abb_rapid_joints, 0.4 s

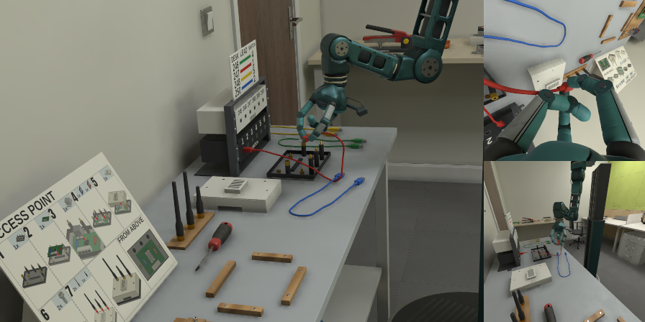R joints -62 11 105 1 -112 -22, 259 418 967, 7 69 -72, 6 72 70, 23, tips 0 30 105, 12 7 149, -14 8 150. Torso joints 792. Base. Camera -857 1804 1556, 66 -67 -34, -73 -68 -8
MoveAbsJ [-61.6,11.1,105.1,1.2,-112.2,-22.4], vmax, fine, tool0;
g_MoveTo 22.8;
Set_thumb [0.0,29.6,105.5];
Set_index [12.0,6.9,149.1];
Set_middle [-13.5,7.8,150.1];
Set_torso [791.6];
Set_base [0.0,0.0,0.0];

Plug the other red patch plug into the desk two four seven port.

MoveAbsJ [-53.7,-2.2,125.1,0.0,-111.6,-11.3], vmax, fine, tool0;
g_MoveTo 7.9;
Set_thumb [0.0,29.5,105.5];
Set_index [-4.2,-2.6,138.1];
Set_middle [4.3,-2.1,138.7];
